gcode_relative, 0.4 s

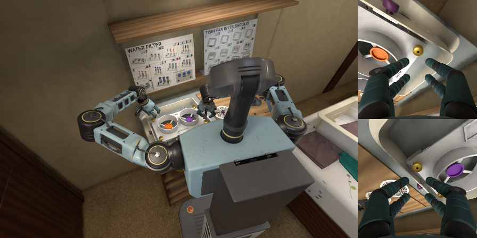R 442 -63 124, 31 -14 -94, 40 92 0, 30, tips 19 -23 131, 19 23 131, -19 23 131, -19 -23 131. L 538 247 115, 22 -25 -94, 75 66 0, 29, tips 19 23 131, 19 -23 131, -19 -23 131, -19 23 131. Base. Camera -240 205 828, 69 -10 -72, -20 -98 -6

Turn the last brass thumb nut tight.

T1 G91 G1 X1.0 Y-0.6 Z-13.9 A0.0 B0.0 C0.0 S30.4
T2 G91 G1 X0.5 Y0.1 Z-8.2 A0.0 B0.0 C0.0 S29.0
